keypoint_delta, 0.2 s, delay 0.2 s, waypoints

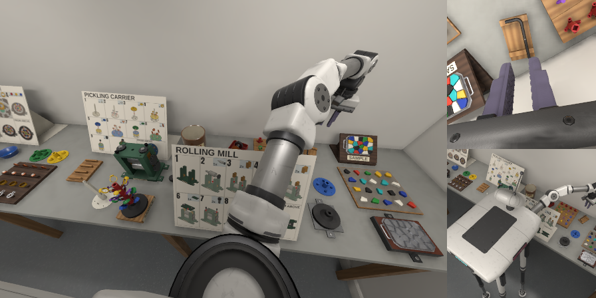R 429 371 517, 0 100 -1, -89 0 45, 18. Base. Head 9 46. Camera 1457, 0 72 70, 100 0 0

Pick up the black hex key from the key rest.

R501539501500500500500500499 B500500500 E499500
